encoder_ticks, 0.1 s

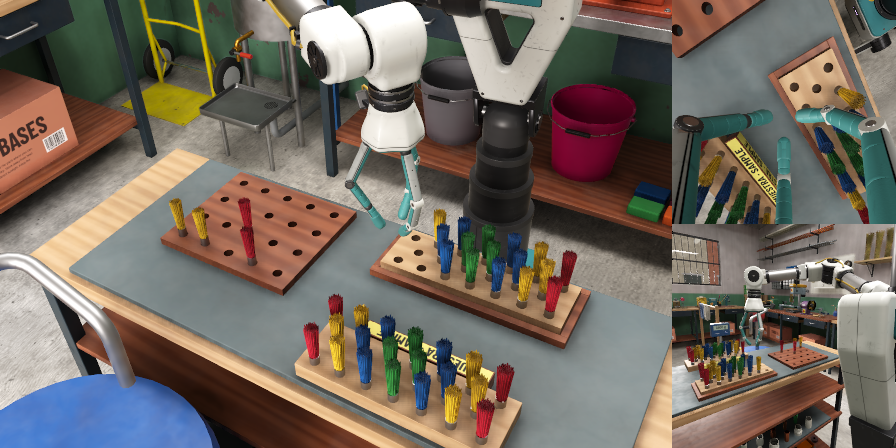R joints 123 22 -114 84 -63 81 118, 560 -8 992, -1 2 -100, -44 90 2, 29, tips 0 -21 199, 19 10 200, -18 10 199. Torso joints 280. Base. Camera 1303 336 1659, -66 -40 -63, -47 88 -6
3443,2299,754,3000,1336,2967,3394,29,0,-21,199,19,10,200,-18,10,199,280,0,0,2048

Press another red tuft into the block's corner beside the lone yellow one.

3444,2380,740,2999,1311,2986,3319,29,0,-21,199,19,10,200,-18,10,199,280,0,0,2048
